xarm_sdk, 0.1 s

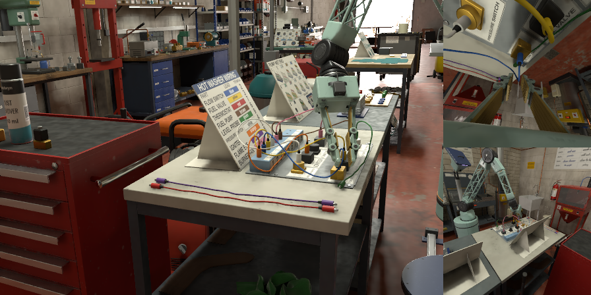R 686 -259 943, 55 40 -74, -59 81 0, 26. Base. Camera 1791 190 1315, -75 -59 -28, -61 79 -3
arm.set_servo_cartesian([686.2, -258.9, 943.5, -179.8, 42.5, -143.7])
arm.set_gripper_position(123)
base.move(0.0, 0.0, 0.0)

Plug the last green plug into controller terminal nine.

arm.set_servo_cartesian([685.2, -259.8, 933.5, -179.6, 42.1, -143.7])
base.move(0.0, -0.1, 0.0)
